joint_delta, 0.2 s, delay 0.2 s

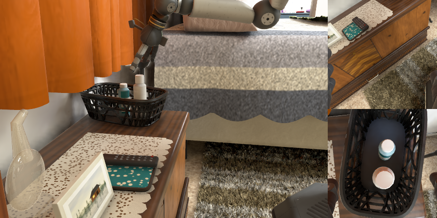R joints 1 23 37 89 -35 -76 139, 464 -645 221, 25 -37 -89, -75 -66 6, 126, tips 0 -72 147, 23 94 136, 0 72 147, -23 95 135. L joints -18 37 -15 122 -47 -15 90, 364 61 254, 34 -77 -54, -92 -17 -35, 126, tips 0 76 145, 23 -74 147, 0 -74 147, -23 -74 147. Torso joints 695. Camera 1036 353 414, -54 -79 -31, -83 56 0

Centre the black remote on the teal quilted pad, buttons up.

R502500487502508497504500t500499499i500509494m500499500r500507494
